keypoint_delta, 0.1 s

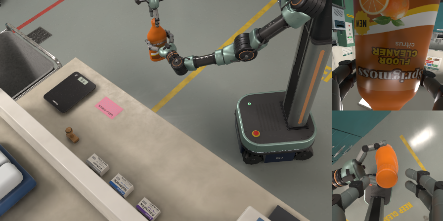R -165 1160 1426, -3 100 1, -21 -2 98, 59, tips 0 -39 145, 12 38 146, -12 38 146. L -170 1279 1428, -46 0 89, -89 0 -46, 89, tips 0 57 146, 12 -49 147, -12 -49 147. Camera 1378, -8 80 60, 100 10 0

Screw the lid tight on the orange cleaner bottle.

R500467508502500490498500510t500495500i500505500m500505500 L500498499513499507487500493t500475500i500519499m500520499
